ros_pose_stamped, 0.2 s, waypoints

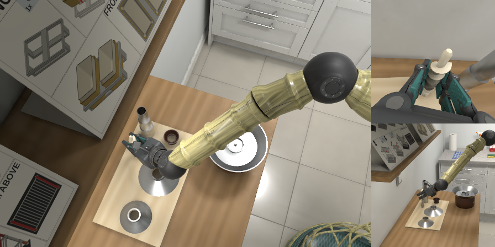R 1037 21 113, 80 -18 -57, -22 -98 0, 23. Camera 668 297 1196, 20 -35 -91, -90 -44 -2
pose: {position: {x: 1.0369, y: 0.0209, z: 0.1130}, orientation: {x: 0.881, y: -0.095, z: 0.461, w: 0.052}}
gripper: {position: 0.0227}

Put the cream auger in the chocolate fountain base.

pose: {position: {x: 1.0362, y: 0.0214, z: 0.1239}, orientation: {x: 0.880, y: -0.095, z: 0.462, w: 0.051}}
gripper: {position: 0.0005}
